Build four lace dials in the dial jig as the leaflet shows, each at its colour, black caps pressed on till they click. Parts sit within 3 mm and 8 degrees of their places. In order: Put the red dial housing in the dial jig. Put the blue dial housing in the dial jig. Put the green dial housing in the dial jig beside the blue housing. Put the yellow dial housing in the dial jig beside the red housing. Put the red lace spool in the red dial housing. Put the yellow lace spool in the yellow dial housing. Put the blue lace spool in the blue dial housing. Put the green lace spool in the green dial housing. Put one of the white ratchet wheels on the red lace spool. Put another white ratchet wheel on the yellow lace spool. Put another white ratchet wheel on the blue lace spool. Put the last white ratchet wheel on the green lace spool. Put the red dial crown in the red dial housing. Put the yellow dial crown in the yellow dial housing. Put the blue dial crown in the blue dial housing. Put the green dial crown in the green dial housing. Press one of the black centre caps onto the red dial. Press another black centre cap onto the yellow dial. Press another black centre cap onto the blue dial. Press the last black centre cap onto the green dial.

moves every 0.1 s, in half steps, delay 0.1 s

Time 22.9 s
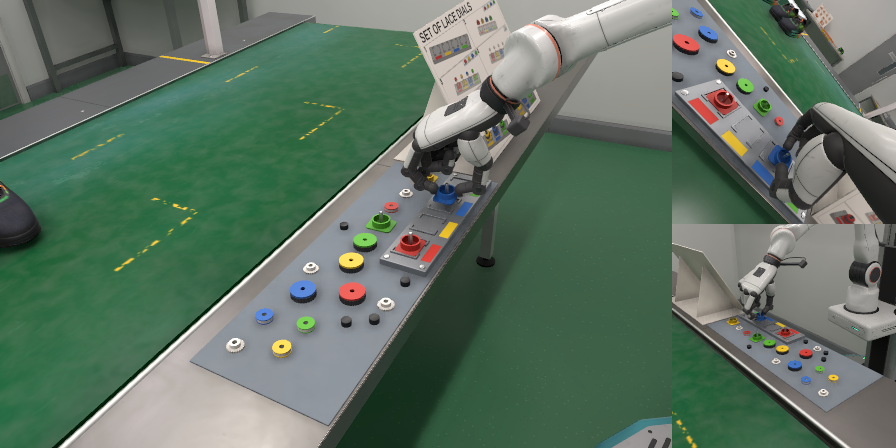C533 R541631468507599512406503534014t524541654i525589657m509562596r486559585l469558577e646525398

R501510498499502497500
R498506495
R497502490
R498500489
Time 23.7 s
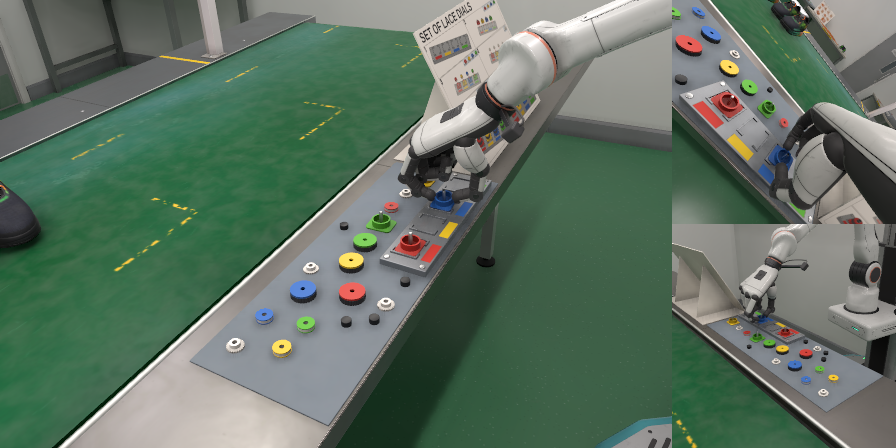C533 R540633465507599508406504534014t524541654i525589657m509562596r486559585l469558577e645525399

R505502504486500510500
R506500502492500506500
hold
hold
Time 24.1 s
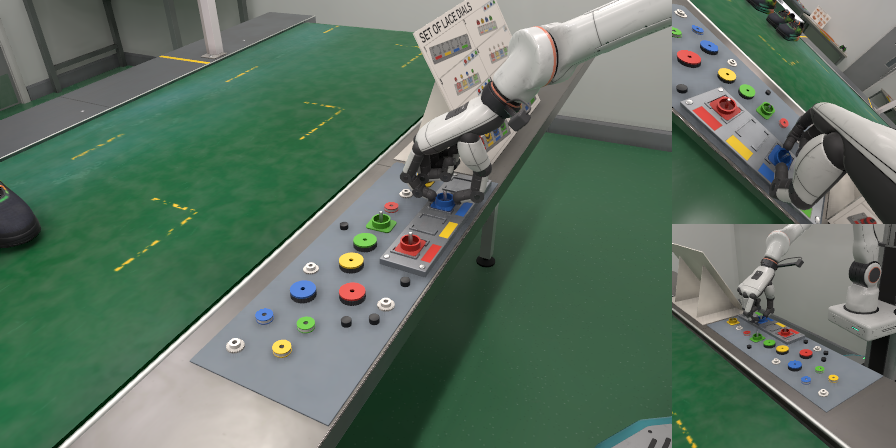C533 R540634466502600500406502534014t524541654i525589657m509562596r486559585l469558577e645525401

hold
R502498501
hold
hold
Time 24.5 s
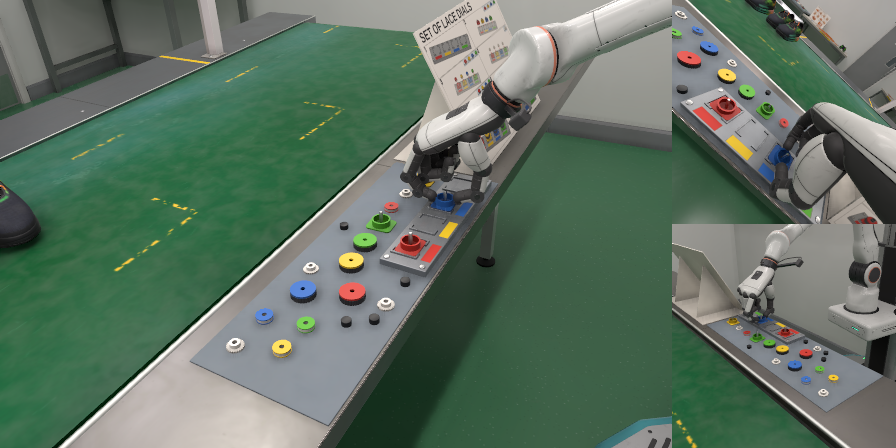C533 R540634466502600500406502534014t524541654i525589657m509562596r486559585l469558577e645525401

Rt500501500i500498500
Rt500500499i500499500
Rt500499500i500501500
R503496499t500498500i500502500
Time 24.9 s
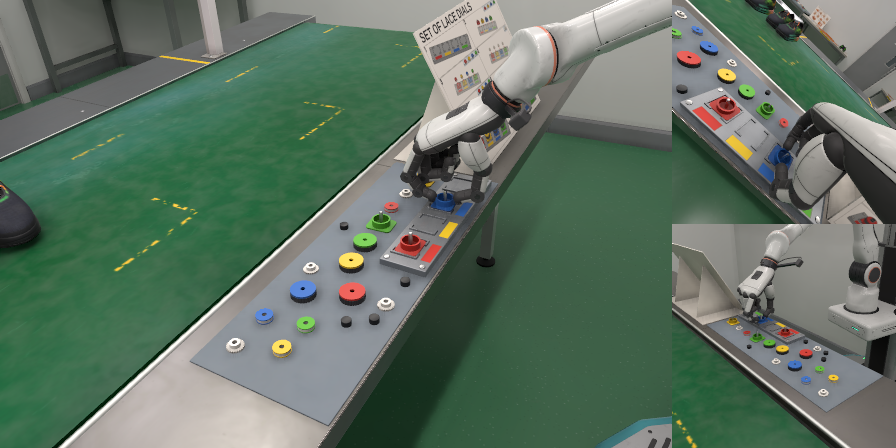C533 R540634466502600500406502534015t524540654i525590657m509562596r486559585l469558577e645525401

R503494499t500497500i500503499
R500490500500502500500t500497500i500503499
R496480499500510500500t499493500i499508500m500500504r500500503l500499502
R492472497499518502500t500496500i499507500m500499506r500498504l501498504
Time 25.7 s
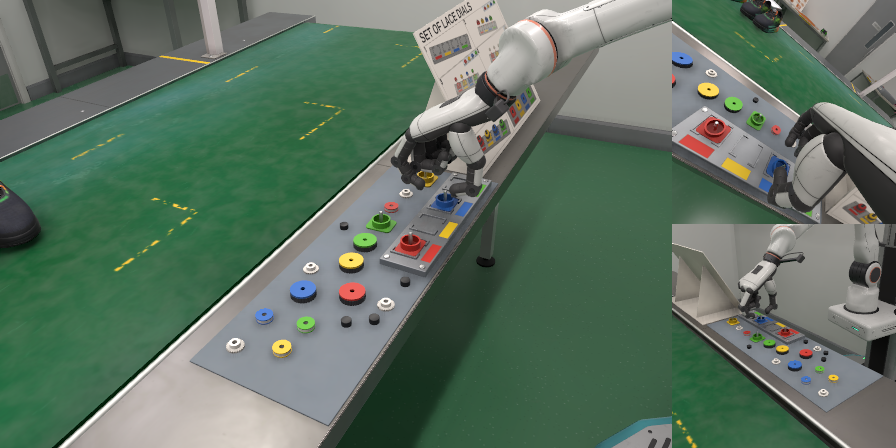C533 R536628464501600499415501553026t523533654i524599656m509562604r486556591l470555583e646525398

R470494488502536501500r500501502
R469496487502536501500m500500501
R469498487503536499500r500500501
R468498489503538499500
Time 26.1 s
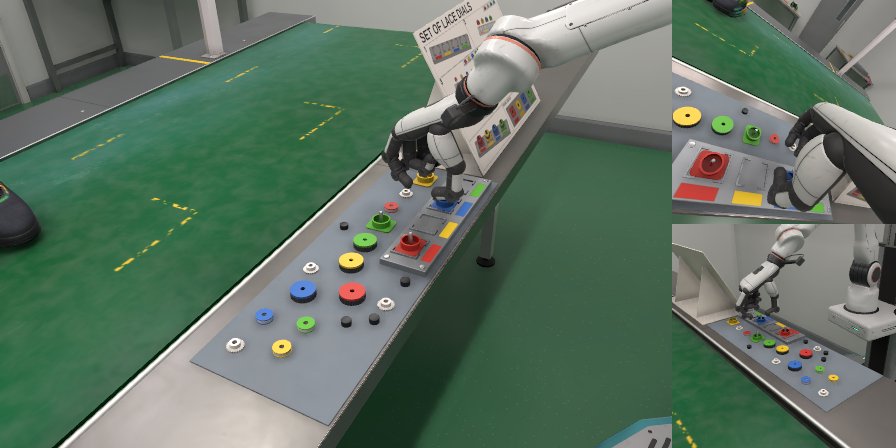C533 R528627461501600499436501577026t524533654i524600656m509562605r486557593l469556584e640526398

R469498487502538501500
R469498487500538500500
R469500487500538500500
R469504487500538500500
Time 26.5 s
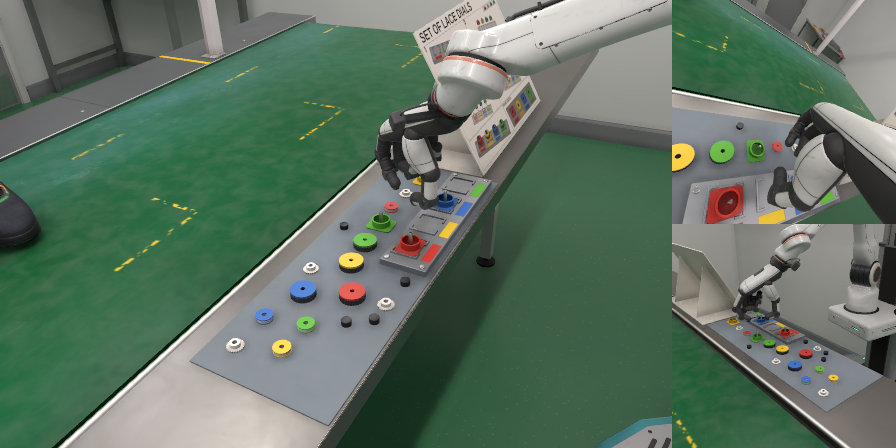C533 R521627459500600499461501592026t524533654i524600656m509562605r486557594l469556584e631529398

R469504487500538500500
R470506490500536500500
R474512491500532500500
R482518492501526498500
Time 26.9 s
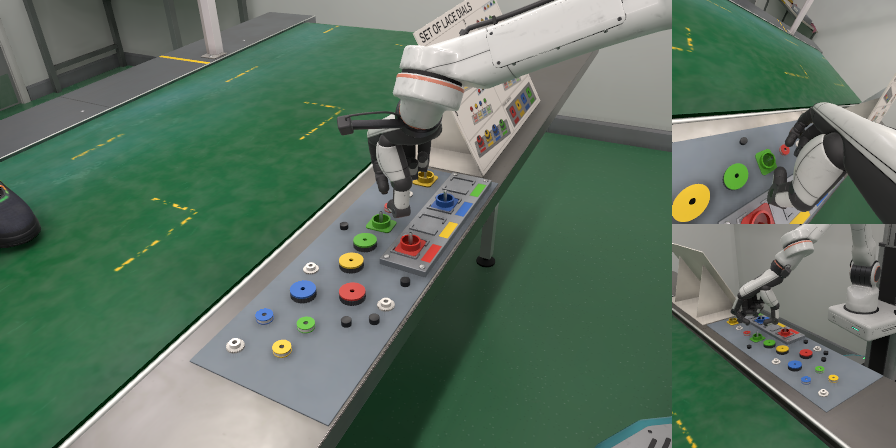C533 R514629456500600499487500599026t524533654i524600656m509562605r486557594l469556584e619534399

R489516494501516498500
hold
hold
hold
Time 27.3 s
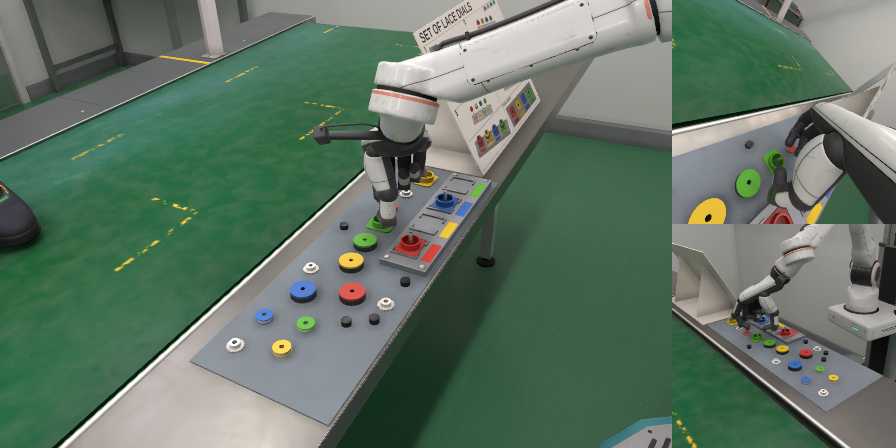C533 R512631455501600500495500600026t524533654i524600656m509562605r486557594l469556584e615536399

R504502501t500502500
R503520499t501506500i501495500
R503536499
R503532499i500495500
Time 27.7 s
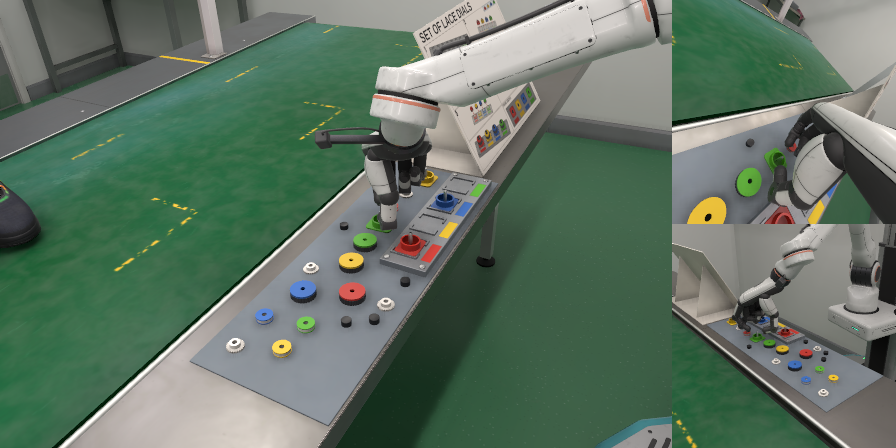C533 R512635455501600500494500600020t524538654i524596656m509562605r486557594l469556584e614537399

R502514501t500502500i500495500
Ri500495500
Rt500502500i501495500
Rt500503500i501495500
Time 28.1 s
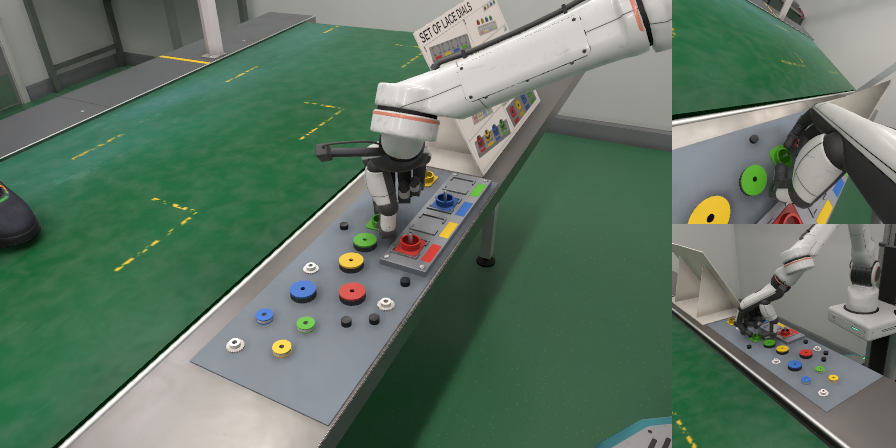C533 R512637455501600500494500600015t524540654i525591657m509562605r486557594l469556584e614537400

Rt500499500i500499500
Rt500501499i500498498m500500497r500501497l501500498
R503498499m500499495r500500496l501501496
Rt500504499i500497499r500500496
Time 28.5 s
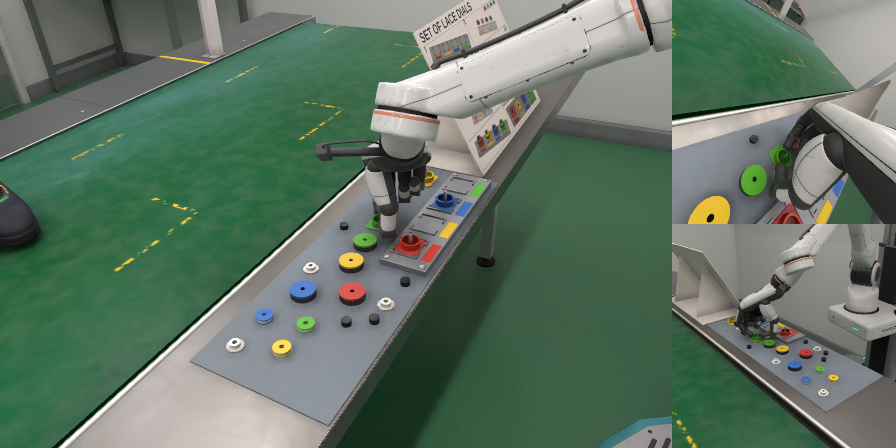C533 R512637455501600500494500600014t524540654i525589656m509562603r486557591l470556582e614537399

Rm500500495r500500496l500501496
R502492501r500501496l500501497
R502484501m500501497l500501497
R506472502502492501500m500501497r499501497
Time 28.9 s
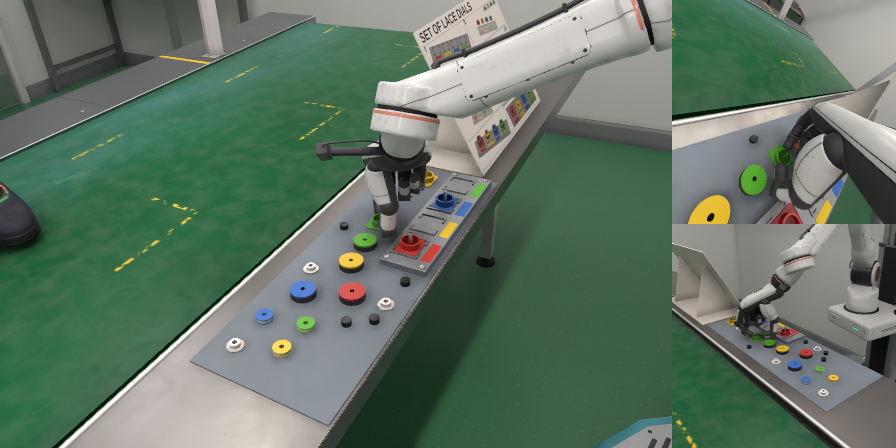C533 R512637455501600500494500600013t524541654i525589656m509562598r486558587l470557578e614537399

R509462505500482500500
R516462510501472498500
R522464516501466496500
R528474518501466496500
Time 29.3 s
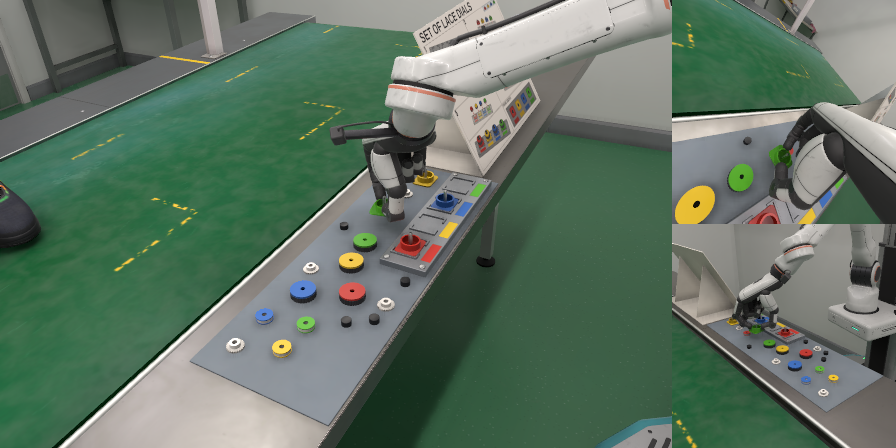C533 R514630457502600501479500598014t524541654i525589656m509562595r486558585l469558577e619534399

R533478522501464498500
R535484522501464498500
R536486525501466498500
R536490525501464498500
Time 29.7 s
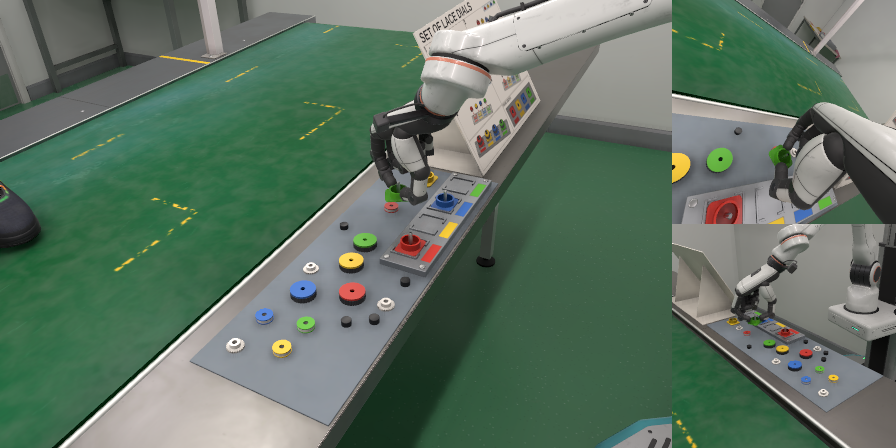C533 R522626462505600503450500587014t524541654i525589656m509562595r486558585l469558577e632528399

R536494525501464498500
R536494525501466498500
R536496523499466497500
R538498524499464496500
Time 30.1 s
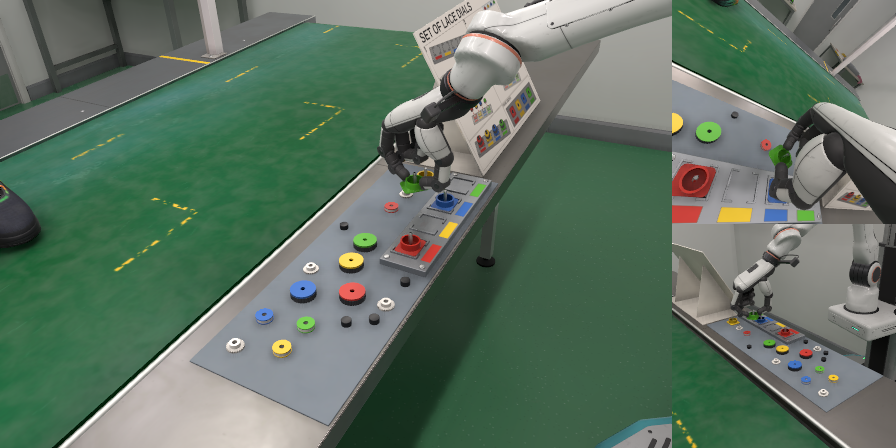C533 R529625468506600504429501570014t524541654i525589656m509562595r486558585l469558577e639526399

R538498526501464496500
R536498525501466498500
R536498525501466498500
R538500526501464496500
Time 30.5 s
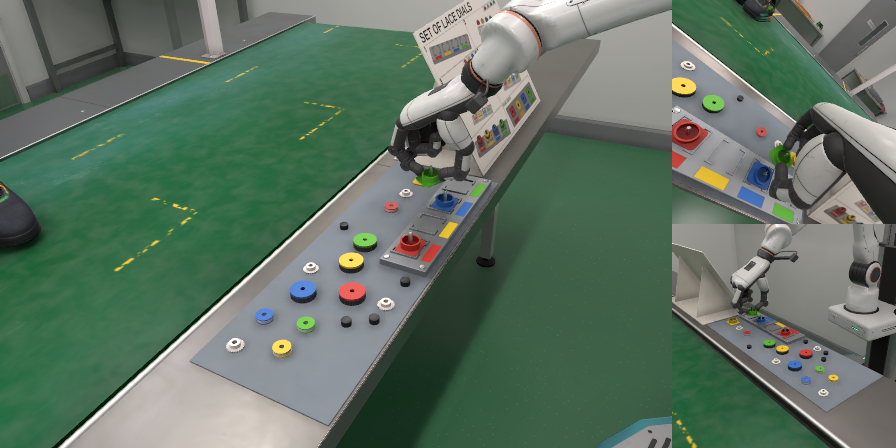C533 R536625473507600507414503552014t524541654i525589656m509562595r486558585l469558577e642526400

R536504523499464496500
R536504523499466496500
R536506525501466496500
R534510524501464496500
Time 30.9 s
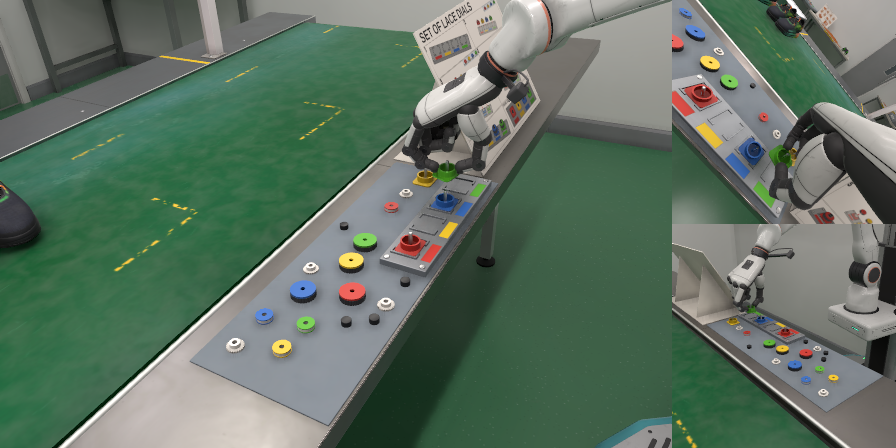C533 R544626479508599510403505524014t524541654i525589656m509562595r486558585l469558577e644526403

R531514521499464497500
R525520515499470497500
R518524510501478498500
R509516505
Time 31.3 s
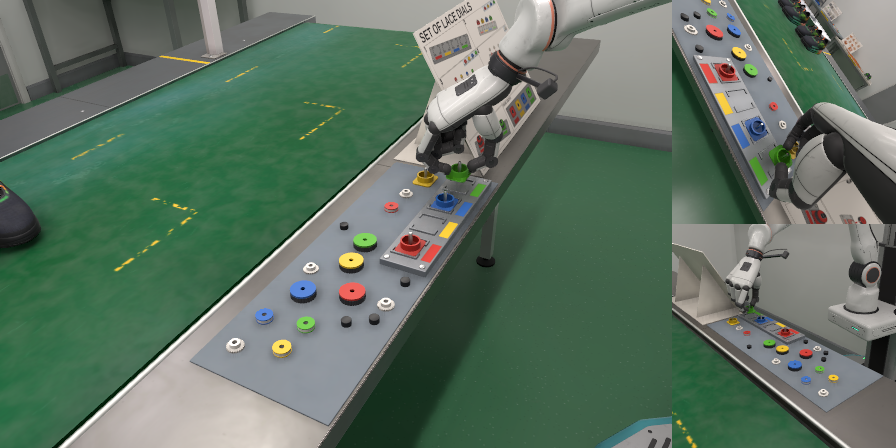C533 R549629483507599512400507503014t524541654i525589656m509562595r486558585l469558577e643527407

hold
R503500499
hold
R503498499
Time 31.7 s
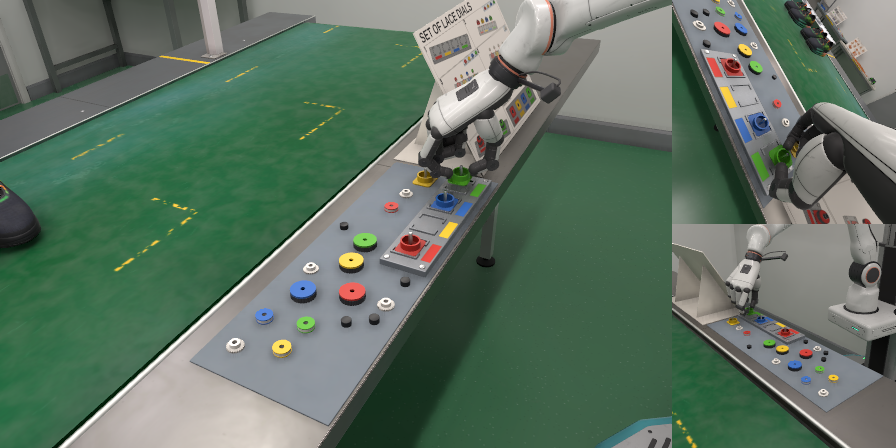C533 R550631483507599512400507501014t524541654i525589656m509562595r486558585l469558577e643527409

hold
hold
R501498496
hold
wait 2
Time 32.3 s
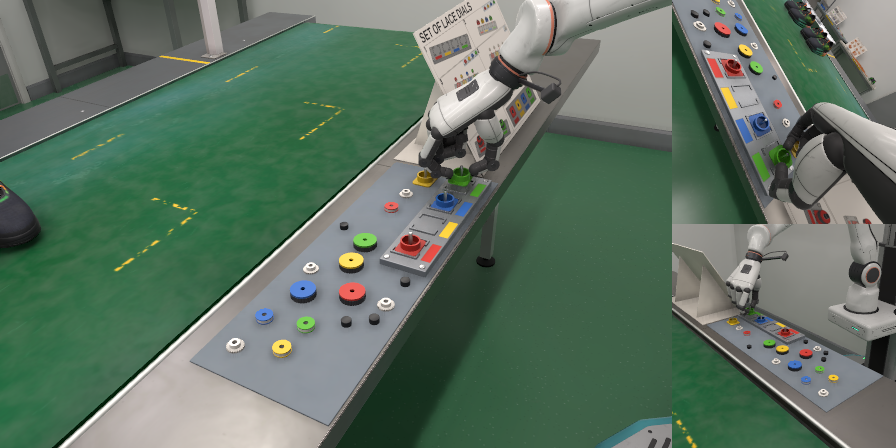C533 R550631483507599512400507501014t524541654i525589656m509562595r486558585l469558577e643527408

R503504499499500496500
R503510499500500494500
R499510496
R497502490
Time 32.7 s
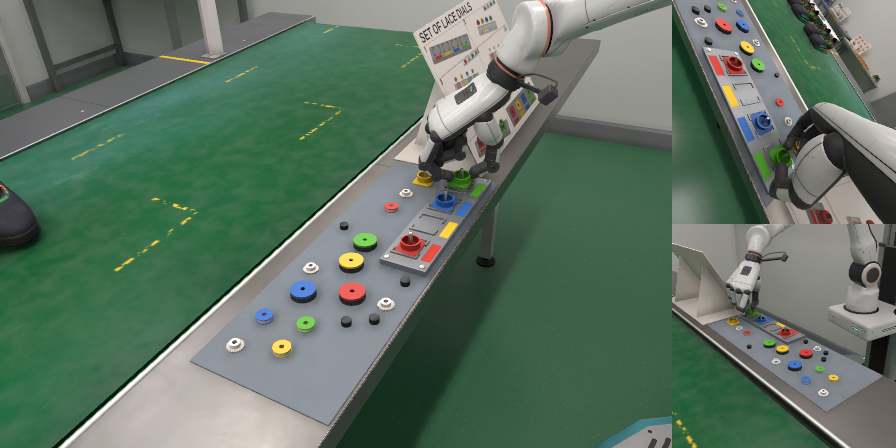C533 R550633482510599512400510501014t524541654i525589656m509562595r486558585l469558577e642528409

R496498488
R495498490
R497502497492500504500
R501502503487500508500
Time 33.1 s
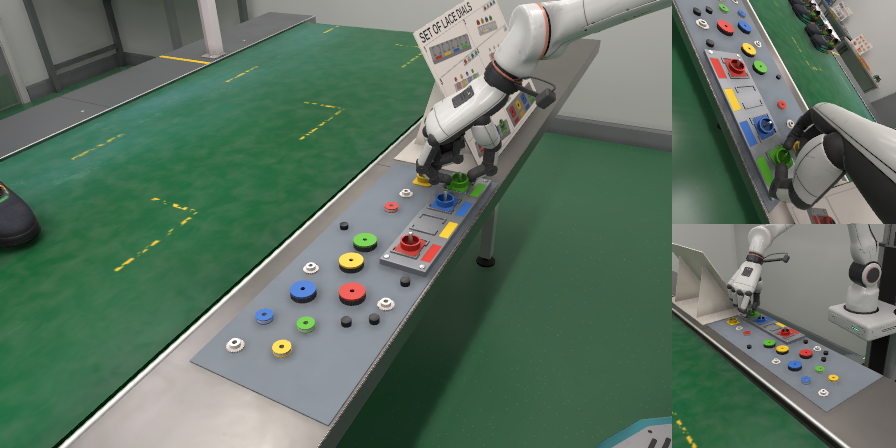C533 R548633481509599510400509501014t524541654i525589656m509562595r486558585l469558577e641528409

R505504504483500511500t501502499r500501500
R506502502486500510500
R504502499492500506500
R505500498
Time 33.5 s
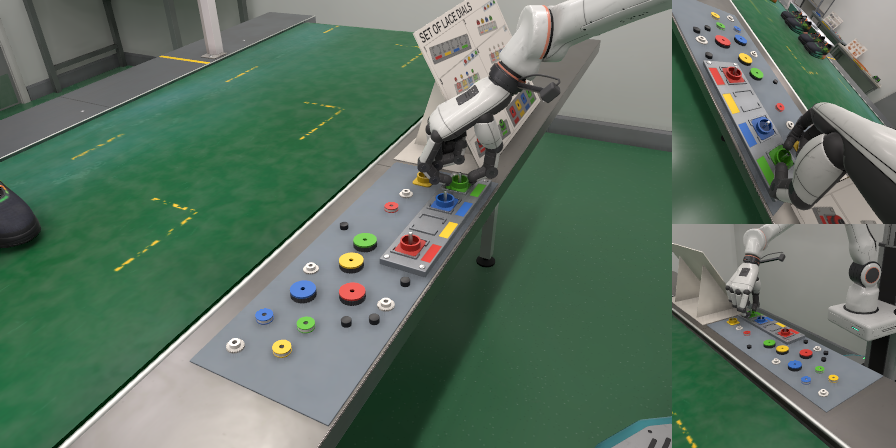C533 R549634481503600501400503500014t524541654i525589656m509562595r486558585l469558577e641528412

R503500499
hold
hold
hold
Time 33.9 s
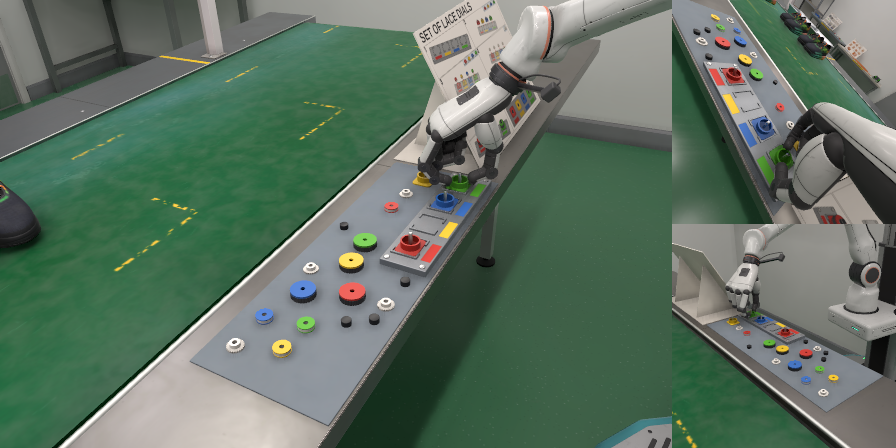C533 R549634481503600500400503500014t524541654i525590656m509562595r486559585l469558577e641529412

R503498499500496500500
R503498499500494500500
hold
R503500499
R503502499
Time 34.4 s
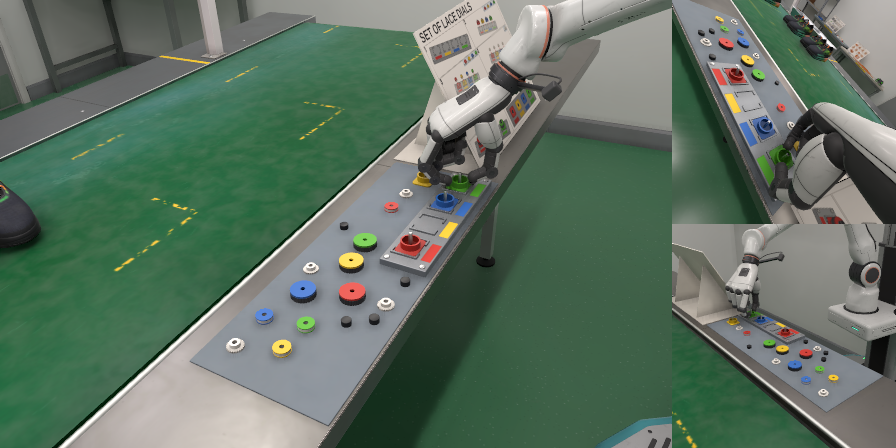C533 R549634481503600500400503497014t525541654i525590656m509562595r486559585l469558577e641529413

hold
hold
R503500499
hold
hold
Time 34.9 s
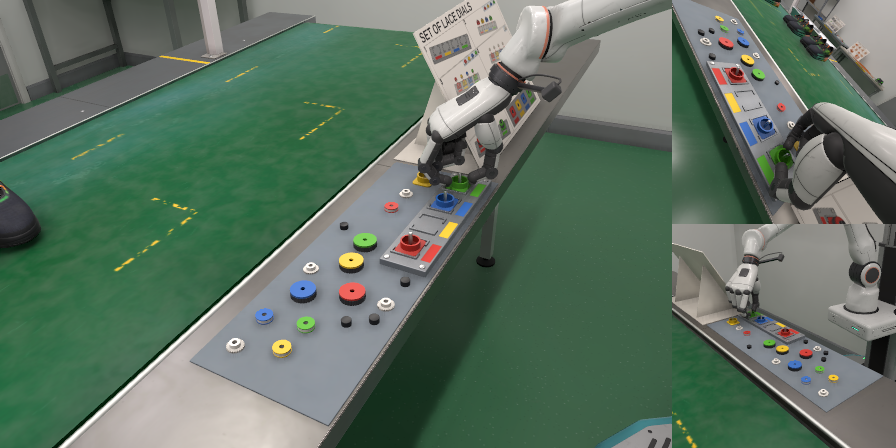C533 R549634481503600500400503497014t525541654i525590656m509562595r486559585l469558577e640529413

R503498499t500501500i500499500
Rt499500500i500499500
Rt500499500i500501500
R503496499t500498500i500502500
R503494499t500497500i500503500
R501490498t500497500i500503500
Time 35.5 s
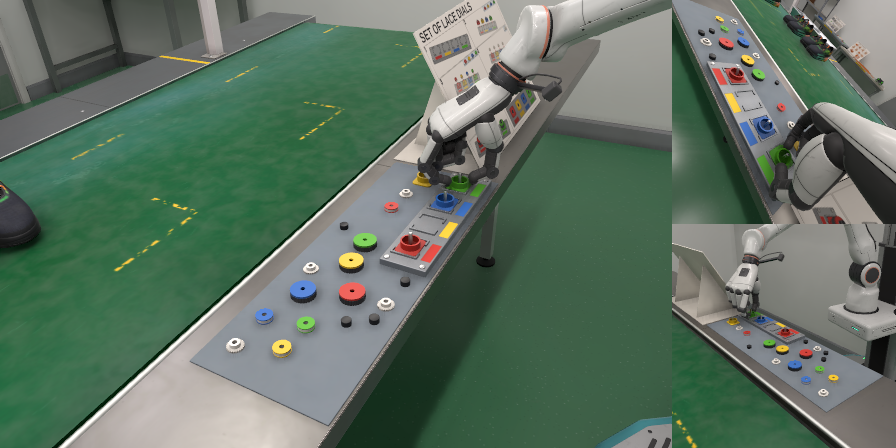C533 R549634481503600500400503497016t524539654i525592657m509562595r486559585l469558577e641529413

R496478492506494502500t499493500i499508499m500500504r500500503l500499502
R492466487511490504500t500495501i499507500m500499507r500498504
R486464491519486507500m500499508r500498505l500499502
R480470504523482506500r500499504l501500502
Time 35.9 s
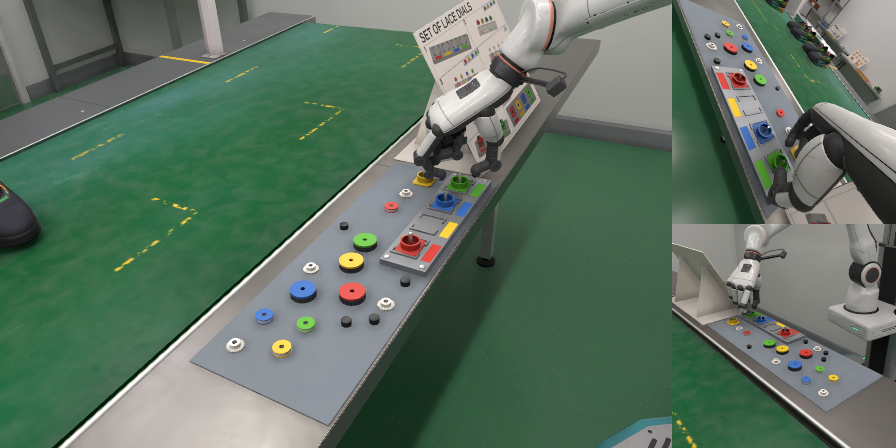C533 R547629479501600506400501492026t524533655i524599656m509562601r486557588l469557579e642528410

R476480515525478507500m500500503r500500503l501500502
R474490525527478507500r500500503l501500502
R475498529526478509500t499501500r500500502l500500502
R474502531526478509500l500500502
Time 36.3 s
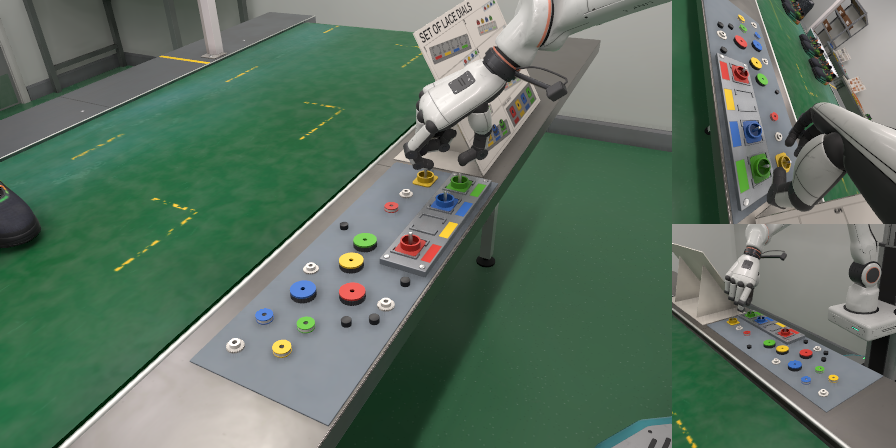C533 R540626485492596528403499474026t524533655i524600657m509561605r486557593l470557582e642528409

R476506532526480509500l500500502
R477510530526480509500
R484516522521484507500l501499501
R491520514515488505500l501499501
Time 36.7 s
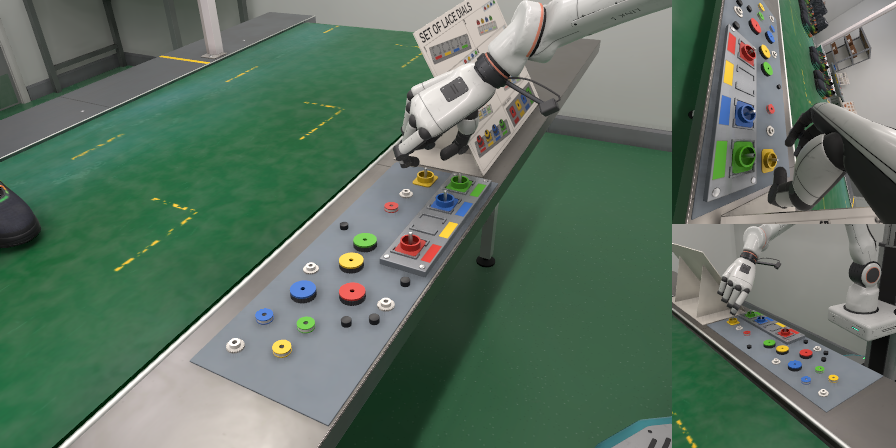C533 R535627492482589541408499461026t523534655i524600657m509561605r486557593l469556584e640529411

R497516508509494503500
hold
hold
hold
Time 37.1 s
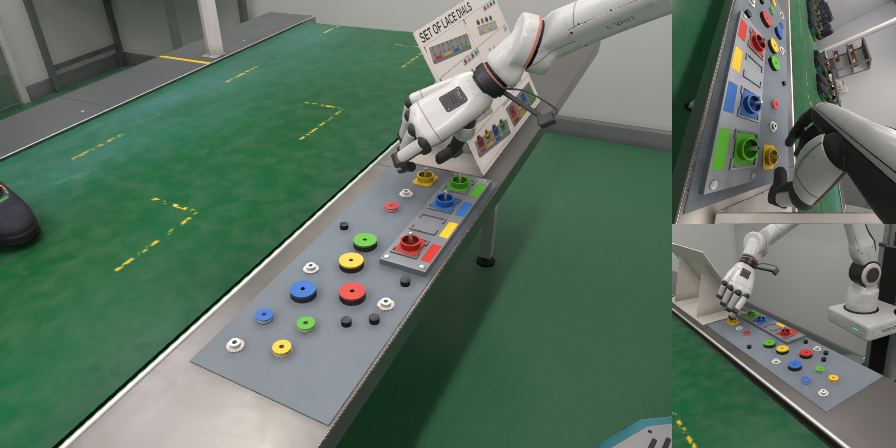C533 R534630494479587545409500458026t523534655i524600657m509561605r486557593l470556584e639529413

R502520501t501504500i500497500
R501538503t501506500i500495500
R502534501i501495500
R500514500i501495500
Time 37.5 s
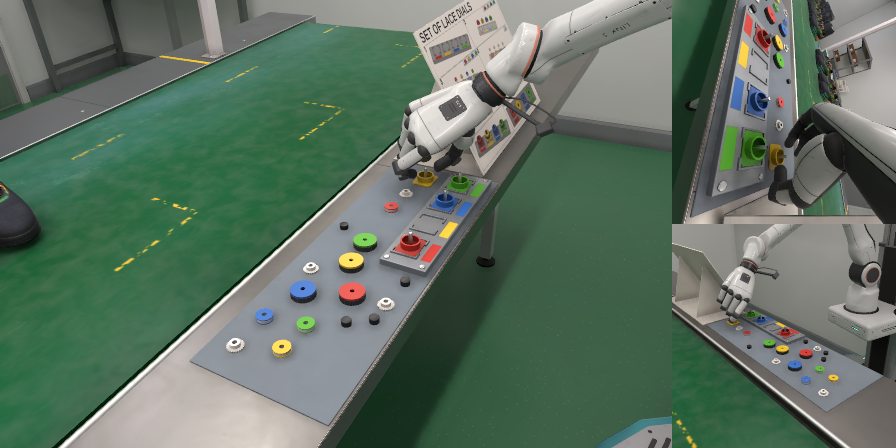C533 R534636494479587545409500458019t524539655i524596657m509561605r486557593l470556584e637530415

R501502498t500502500i500495500
Ri500495500
R503498499t500502500i500495500
Rt500500499i500498500
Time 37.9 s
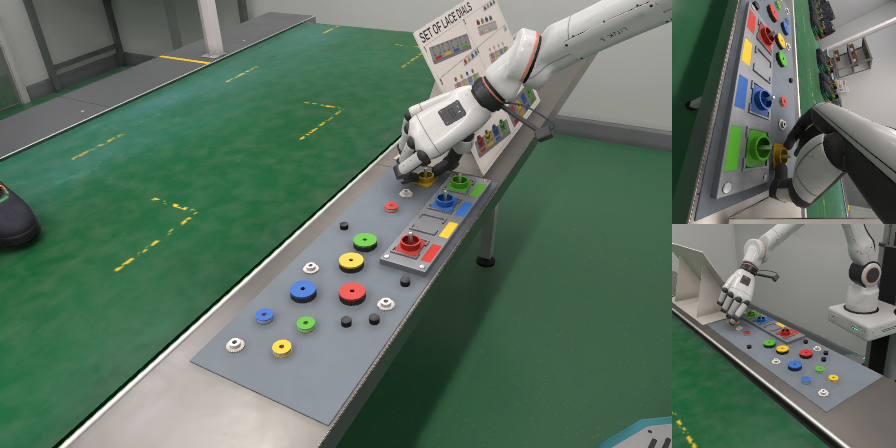C533 R534636494479587545409500458014t524541655i524590657m509561605r486557593l470556584e637530415

Ri500498499m500500499r500501499l500500499
Rt500501499m500500496r500501497l500501497
Rt501503499i501497499r500500496l500500496
Rm500500496r500500496l501501496
R503492499m500500496r500501496l500501497
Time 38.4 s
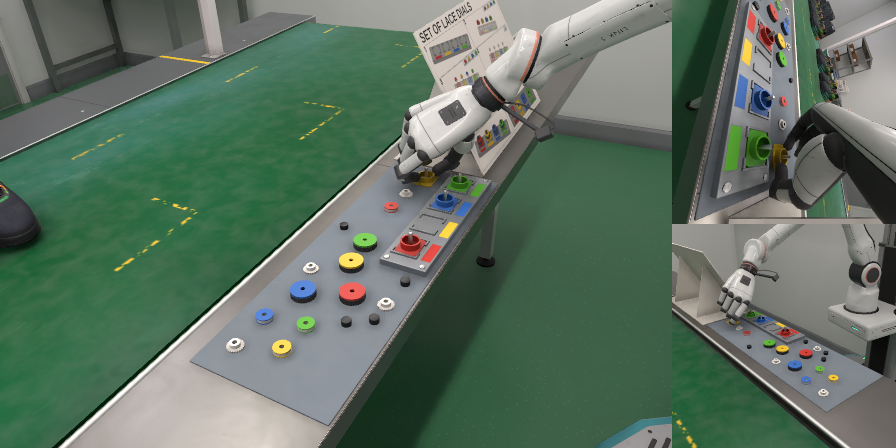C533 R534636494479587545409500458014t524540654i525590657m509561601r486557591l470556582e637530415

R501482498l500501498
R500462494m500501497r500501498
R501448485503498499500
R498442463505498498500
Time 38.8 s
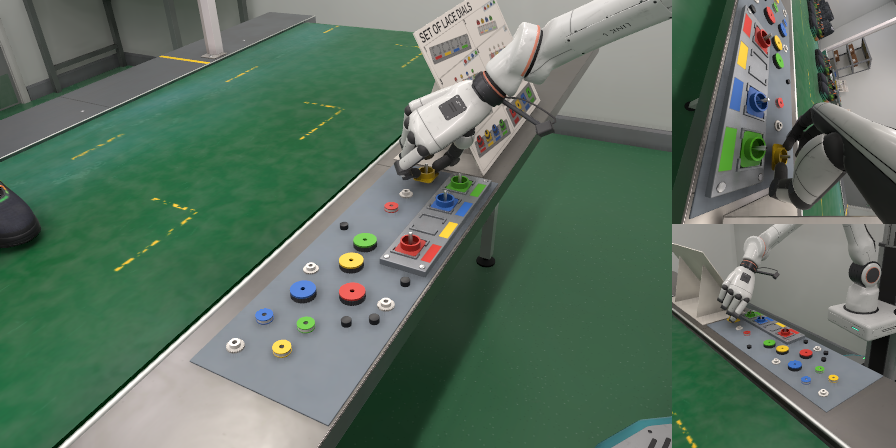C533 R534632493479587545409500458014t525541654i525589657m509562597r486558587l469557578e638530413

R494446437506500496500
R494462413506500494500i500497499r499501499l501500499
R492476400508500496500
R492494394508498496500m500500499
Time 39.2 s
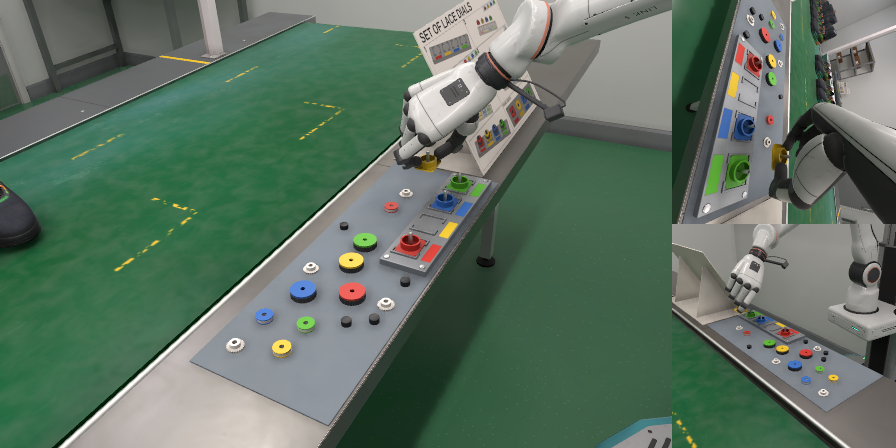C533 R533622481481585549410504457014t525541654i525589657m509562596r486558586l470557578e644526403

R492506394506498496500r500500499l500500499
R493520404506498496500
R495530418506498496500
R499538449
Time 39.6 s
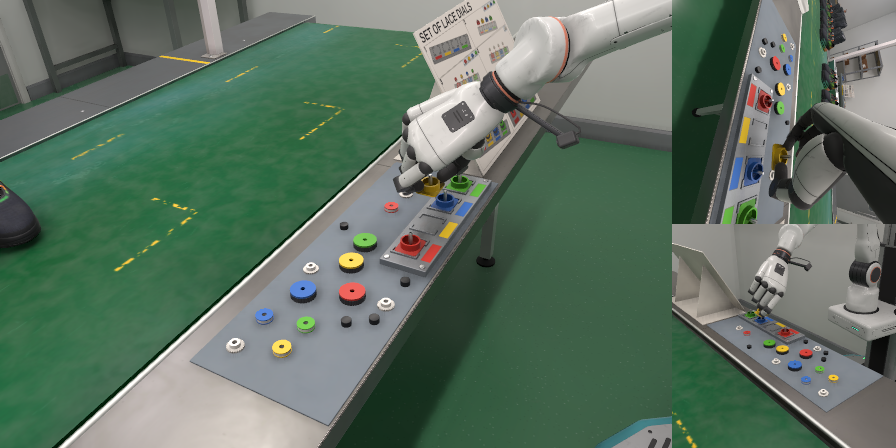C533 R531624457484582554410510457014t525541654i525589657m509562595r486559585l469557577e652523393

R500538475
R501524492498500499500
hold
hold
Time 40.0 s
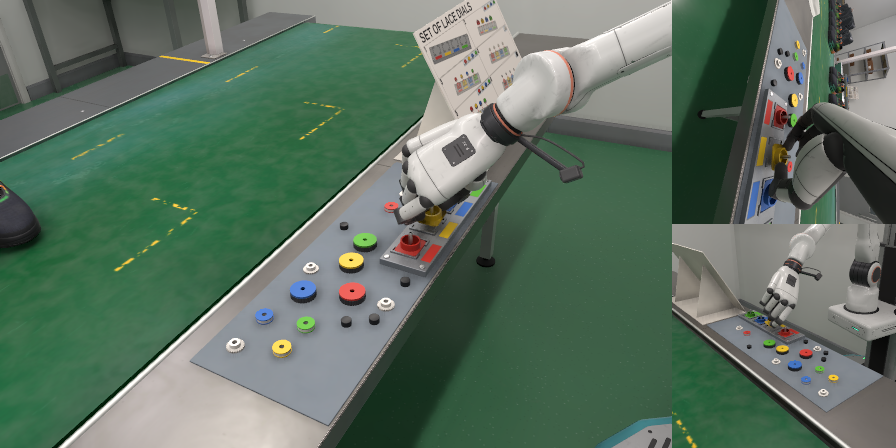C533 R531630452484582555410512457014t525541654i525589657m509562595r486558585l469557577e650523393

R502498501
hold
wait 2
R502500501
hold
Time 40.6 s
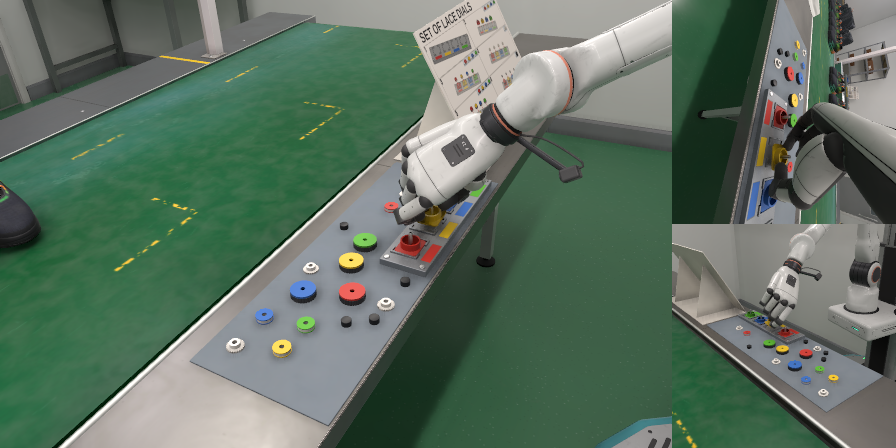C533 R531630452484582555410512457014t525541654i525589657m509562595r486558585l469557577e650523393

hold
hold
R499498502502498501500
R499500504504498499500
R499506502
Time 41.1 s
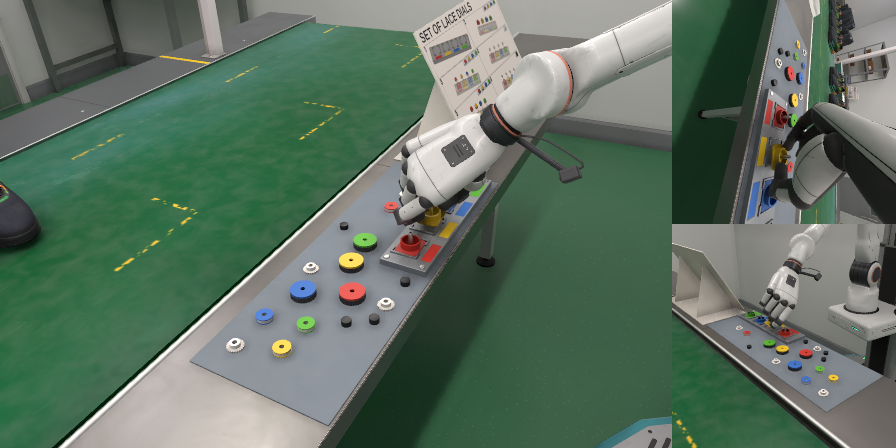C533 R530630452484582555411512457014t525541654i525589657m509562595r486558585l469557577e650523393

R500510500
R499508496
R496504492
R495500490
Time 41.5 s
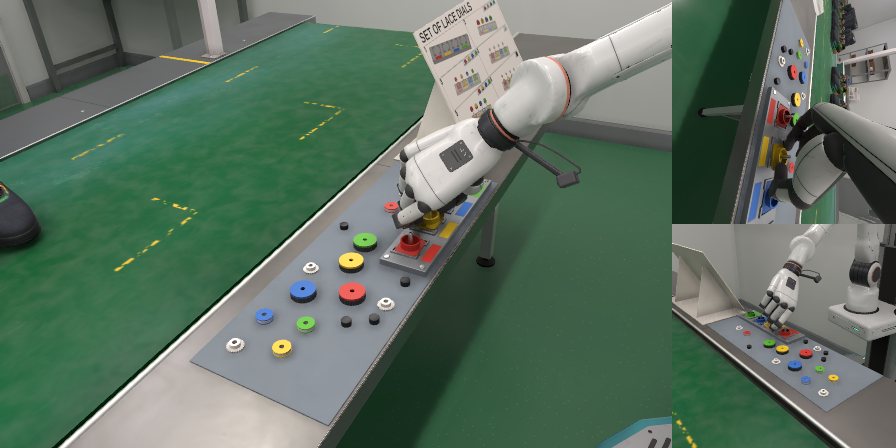C533 R530632452484581556411513457014t525541654i525589657m509562595r486558585l469557577e649524394

R497498490
R499500496492500504500
R502502501487498508500
R505504504484500509500
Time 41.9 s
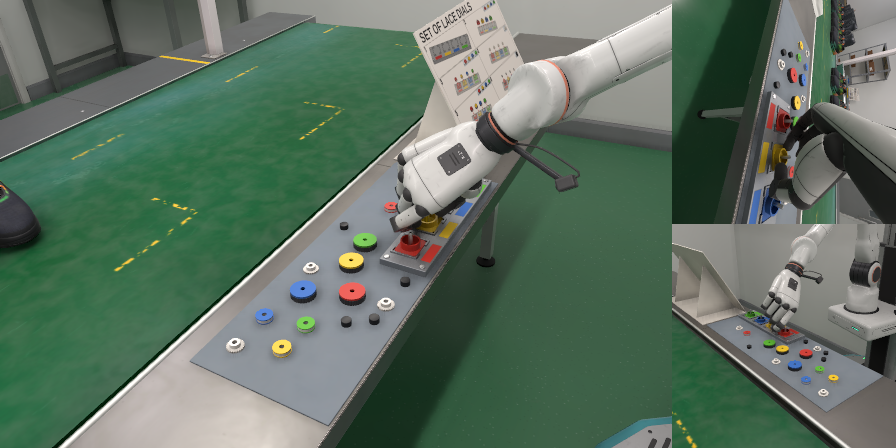C533 R529633451483583554411510456014t525540654i525589656m509562595r486558585l469557577e648524394

R505502504484500509500
R504502501
R504500499
hold
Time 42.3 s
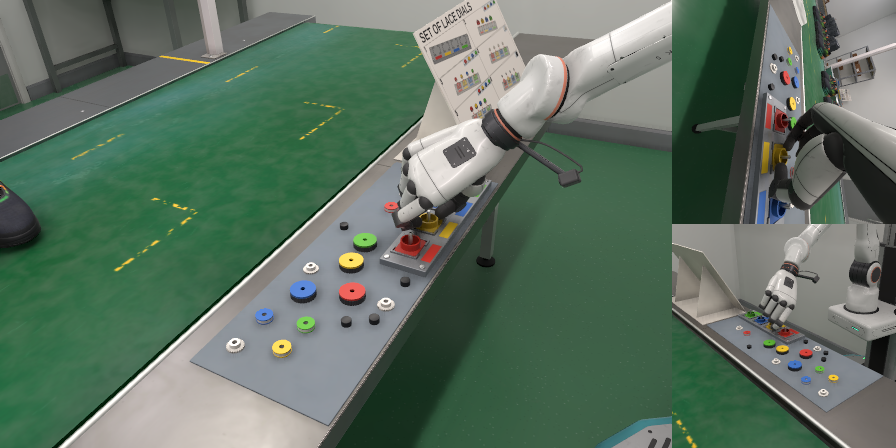C533 R529633451478586546411501455014t525540654i525589656m509562595r486558585l469557577e648524395

R501500503
hold
hold
R502500501
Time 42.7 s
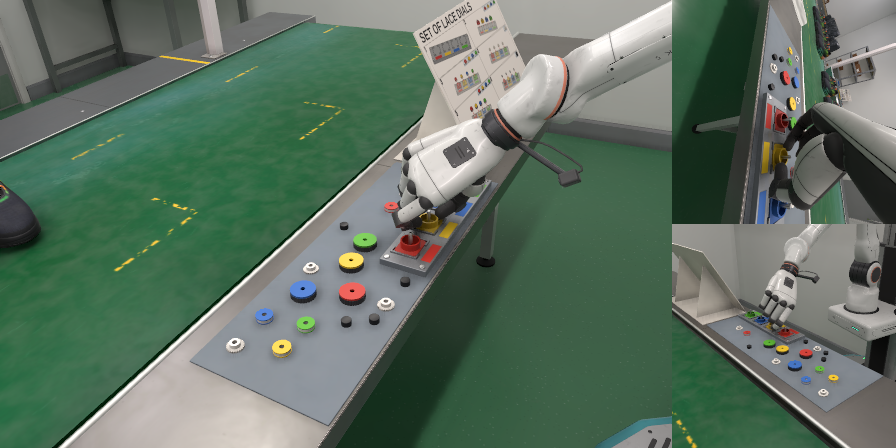C533 R529633451478586546411502455014t524540655i525589656m509562595r486558585l469557577e648524395

hold
Rt500502500
Rt500501500i500499500
R502498501t500499500i500501500
Rt500499500
Rt500498500i500502500
R502496501t500497500i500503500
R500490500499500502500t499495500i499507500m500500502r500500501l500500501
R496474505494502500500t499498500m500499505r500500503l500499502
R491462514486504497500m500499507
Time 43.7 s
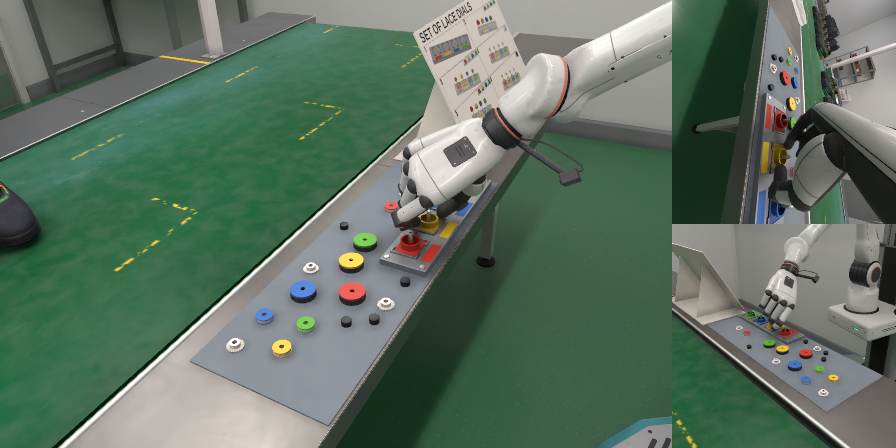C533 R529633451478586546411501455020t524536655i524593656m509562596r486558585l469557577e649524395

R479464531475508493500t500501500m500500506r500500503l500500502
R470476545469510491500m500500504r500500503l501500502
R465488553465510490500m500500503r500500503l501500502
R462498555465510490500r500500503l501500502
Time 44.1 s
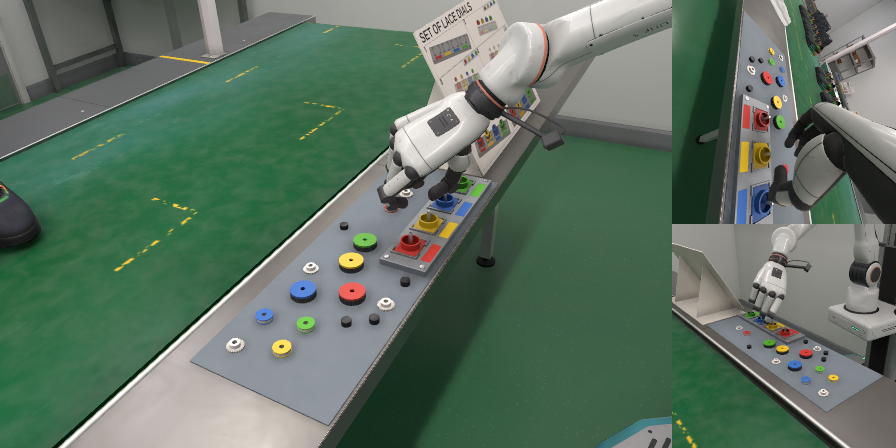C533 R524626457485594530408498461022t524536655i524597656m509562604r486558590l469557580e639527403

R463514551465510490500r500500503l500500502
R470526545468510493500r500499502l500500502
R481536531474508495500r500499502l500500502
R490538518480506497500l501499502
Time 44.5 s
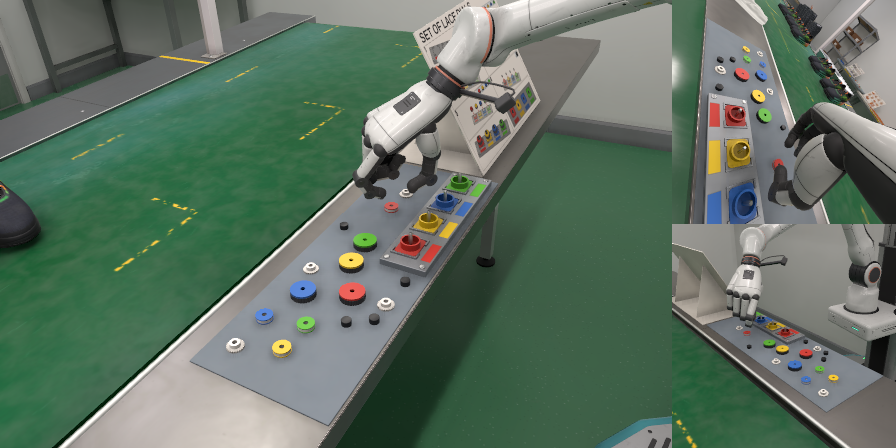C533 R517630466494600506405496468022t524536655i524597656m509561605r486558593l469556583e626536417

R498524506490504499500
hold
hold
hold
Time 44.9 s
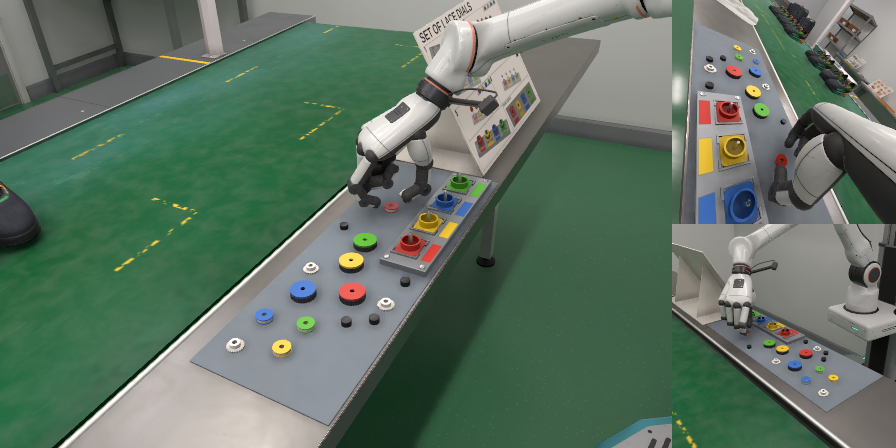C533 R516635467496600499405496471022t524536655i524597656m509561605r486557594l470555585e624538420

R500504500t500503500i500497500
R500510500t501505500i501495500
R501510498
R501504498i500495500
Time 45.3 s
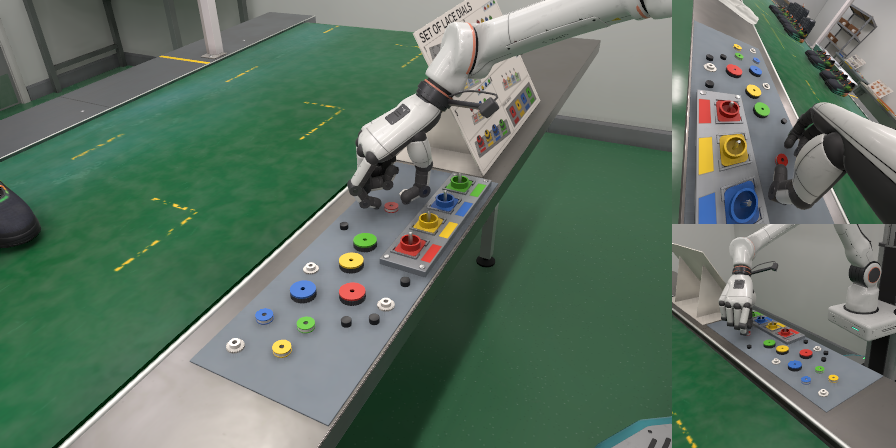C533 R516637467496600499405496470017t524540655i524593656m509561605r486557594l470555585e623538420

R502500501t500502500i500495500
R502500501i501495500
Rt500502500i501495500
Rt500503500i501495500
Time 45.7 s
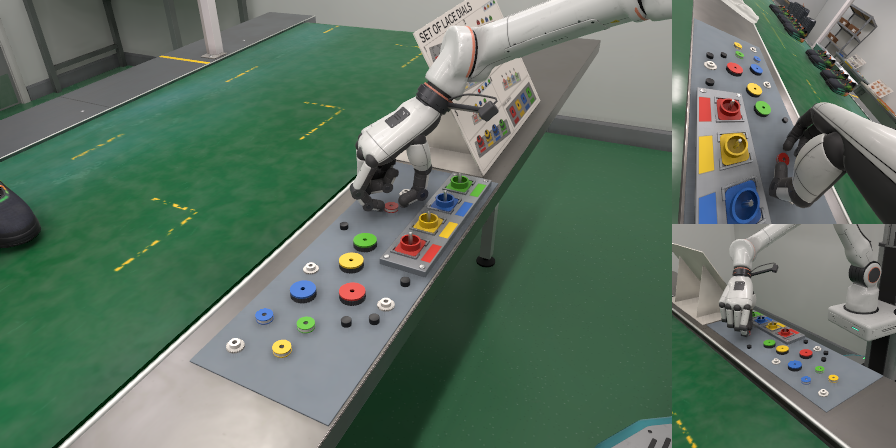C533 R516637467496600499405496471011t525542655i525588657m509561605r486557594l470555585e623538420

Rt500504500i500495500
Rt500504500i500495500
Rt500499500i500499500
Rt500501499i500498498m500500498r500500498l500500498
